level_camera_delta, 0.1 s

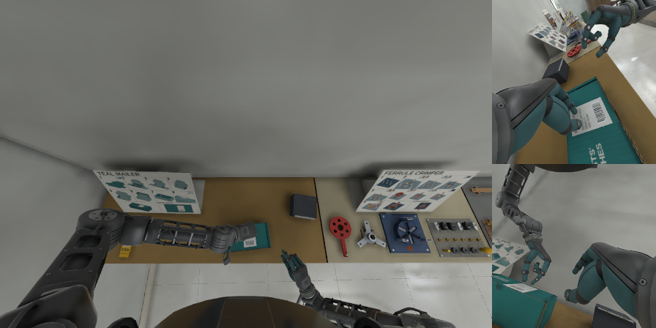R 164 812 -111, -51 42 75, -5 -89 46, 22, tips 14 21 124, 15 73 125, 6 43 74, -10 40 66. L 11 848 -22, 1 100 0, -96 1 -27, 4, tips 15 -33 124, 16 -61 125, 6 -43 71, -10 -40 64. Base. Head 0 69. Camera 1696, 0 93 36, 100 0 0

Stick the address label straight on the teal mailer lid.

R500500500500500500499t500500500i500500500m500500500r500501499 L498504508500500500503t500503501i499498500m499500503r500500503 B500500500
